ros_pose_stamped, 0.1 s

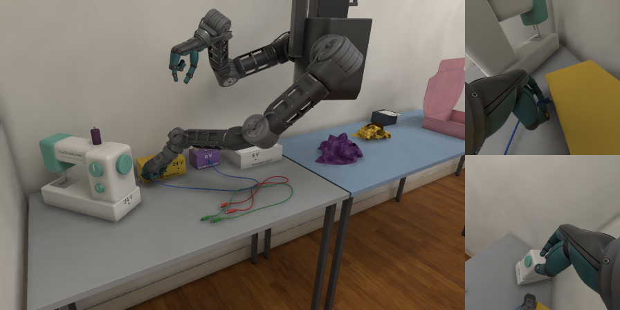R 518 148 1259, 22 13 -97, 84 48 25, 10, tips 15 29 125, 15 65 125, 6 44 75, -10 41 66. L 665 12 824, 15 -26 -95, -87 -50 0, 0, tips 18 -35 106, 20 -55 108, 6 -45 63, -10 -43 56. Base. Camera 457 1187 1443, -9 -91 -40, -100 10 1
right_pose: {position: {x: 0.5185, y: 0.1476, z: 1.2594}, orientation: {x: 0.497, y: 0.858, z: 0.111, w: 0.062}}
right_gripper: {position: 0.0104}
right_thumb: {thumb_x: 0.0151, thumb_y: 0.0288, thumb_z: 0.1245}
right_index: {index_x: 0.0152, index_y: 0.0648, index_z: 0.1254}
right_middle: {middle_x: 0.0061, middle_y: 0.0437, middle_z: 0.0748}
right_ring: {ring_x: -0.0101, ring_y: 0.0405, ring_z: 0.0660}
left_pose: {position: {x: 0.6652, y: 0.0118, z: 0.8242}, orientation: {x: 0.857, y: -0.493, z: 0.130, w: 0.077}}
left_gripper: {position: 0.0000}
left_thumb: {thumb_x: 0.0180, thumb_y: -0.0353, thumb_z: 0.1058}
left_index: {index_x: 0.0195, index_y: -0.0554, index_z: 0.1078}
left_middle: {middle_x: 0.0062, middle_y: -0.0446, middle_z: 0.0629}
left_ring: {ring_x: -0.0104, ring_y: -0.0427, ring_z: 0.0561}
base: {forward: 0.0000, left: 0.0000, turn_left: 0.000}

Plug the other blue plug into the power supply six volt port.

right_pose: {position: {x: 0.5193, y: 0.1462, z: 1.2595}, orientation: {x: 0.497, y: 0.858, z: 0.111, w: 0.063}}
right_gripper: {position: 0.0103}
right_thumb: {thumb_x: 0.0152, thumb_y: 0.0287, thumb_z: 0.1245}
right_index: {index_x: 0.0150, index_y: 0.0651, index_z: 0.1255}
right_ring: {ring_x: -0.0101, ring_y: 0.0406, ring_z: 0.0660}
left_pose: {position: {x: 0.6699, y: -0.0019, z: 0.8294}, orientation: {x: 0.855, y: -0.494, z: 0.134, w: 0.079}}
left_thumb: {thumb_x: 0.0224, thumb_y: -0.0567, thumb_z: 0.0924}
left_index: {index_x: 0.0234, index_y: -0.0361, index_z: 0.0935}
left_middle: {middle_x: 0.0062, middle_y: -0.0441, middle_z: 0.0636}
left_ring: {ring_x: -0.0103, ring_y: -0.0427, ring_z: 0.0560}
base: {forward: -0.0001, left: 0.0000, turn_left: 0.000}
